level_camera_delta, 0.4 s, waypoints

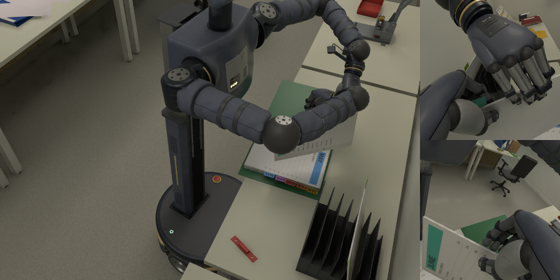R 339 932 987, -20 97 11, -23 -16 96, 17, tips 15 31 125, 21 63 125, 4 63 125, -12 63 122, -28 65 109. L 422 940 1008, -38 90 -22, -4 22 98, 0, tips 16 -43 123, 21 -56 126, 4 -55 124, -12 -52 120, -27 -52 109. Base. Camera 1990, 0 73 68, 100 0 0

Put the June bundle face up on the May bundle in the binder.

R501515500500500499483t500510500i500493500m500491500r500490500l500491500 L500499500500500500500t498473486i498524488m501503499r501505498l500500500 B500500500
